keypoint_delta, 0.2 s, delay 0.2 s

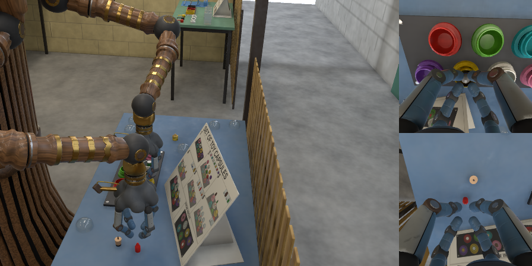R -147 861 942, 0 100 0, 73 0 69, 29, tips 0 -24 179, 24 0 179, 0 24 179, -24 0 178. L -163 897 1287, 0 100 0, -69 0 72, 19, tips 0 19 178, 19 0 179, 0 -20 179, -20 0 179. Base. Camera 950, 2 49 87, 100 -5 0

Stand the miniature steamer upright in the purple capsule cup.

R500500500497500497503500503t500500500i500500500m500500500r500500500 L504460515496500503503500496t500502500i503500500m500498500r499500500 B500500500
